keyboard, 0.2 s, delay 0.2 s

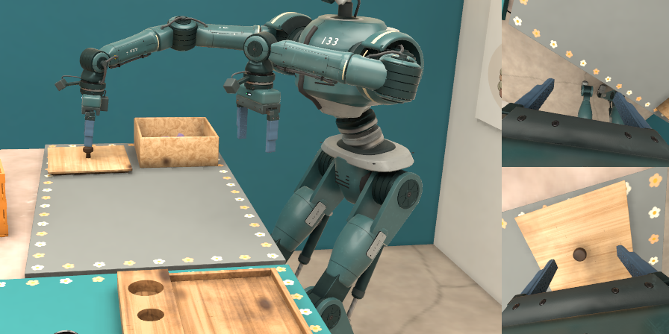R -420 545 1971, -10 99 -3, -21 1 98, 110. L 30 439 1617, -1 100 1, -53 -1 85, 110. Base. Camera 1412, 1 30 95, 100 -4 0

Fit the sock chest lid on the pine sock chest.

R> d1 f16 s7 q2
